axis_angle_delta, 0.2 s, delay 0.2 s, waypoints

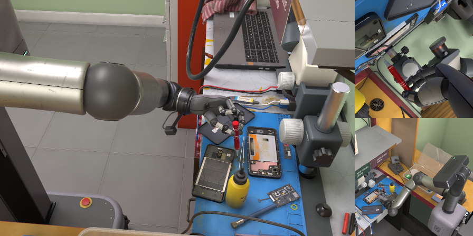R 567 -18 121, 56 -83 -1, 83 56 1, 6, tips 14 30 105, 20 49 106, 5 47 105, -9 36 46. Camera 487 -531 654, -6 71 -70, 100 9 0

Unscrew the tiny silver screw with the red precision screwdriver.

position: -0.2 0.1 -0.1; rotation: 0.01 0.01 -1.00 28.2; gripper: 0.0; thumb: 0.1 1.7 -0.6; index: -0.2 -0.9 -0.3; middle: -0.1 -0.8 -0.4; ring: 0.0 -0.1 0.1
